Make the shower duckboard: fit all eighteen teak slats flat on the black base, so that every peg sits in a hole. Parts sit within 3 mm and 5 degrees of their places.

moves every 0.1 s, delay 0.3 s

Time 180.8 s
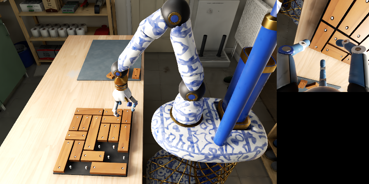C543 R476688419500600499400500506080t500452647i541524646m459524646e528562413

R509500548
R506500548501501499500
R505500549
R506500549501501500500
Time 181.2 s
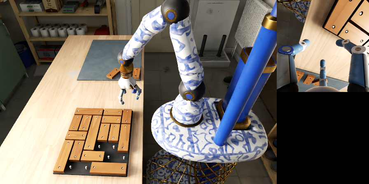C543 R482688444500600499400500507080t500452647i541524646m459524646e528563420

R506500549
R505500550501501500500
R505500549
R506499549501501500500
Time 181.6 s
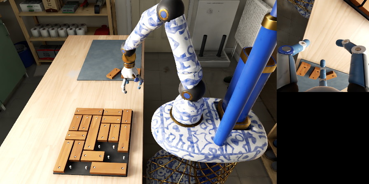C543 R484688465500600499400500509080t500452647i541524646m459524646e526565428

R506499549
R505500548501501500500
R504504541
R504506534
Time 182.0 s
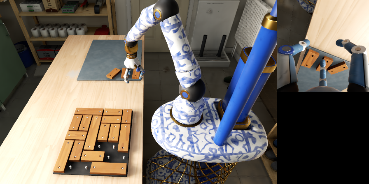C543 R487688487500600499400500510080t500452647i541524646m459524646e523570439

R503507524501501500500
R501506514
R500503506
hold
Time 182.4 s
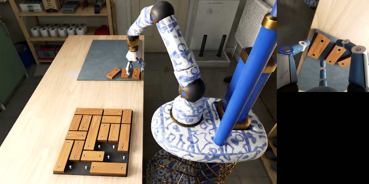C543 R488689506501600499401501511080t500452647i541524646m459524646e521577450

hold
hold
R499505500t500506500i495497500m505497500
R499510501t500511500i491494500m510495500
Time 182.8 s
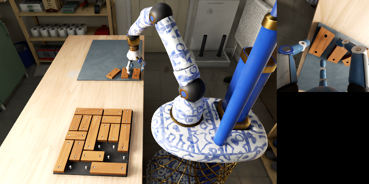C543 R489691510501600500401501512080t500452647i541524646m459524646e520579453

R499514502500499501500t500503500i496497500m504498500
R500515501t500506499i492495499m508496499
R500509500500500500500t500504500i498499500m502498500
Rt500503500
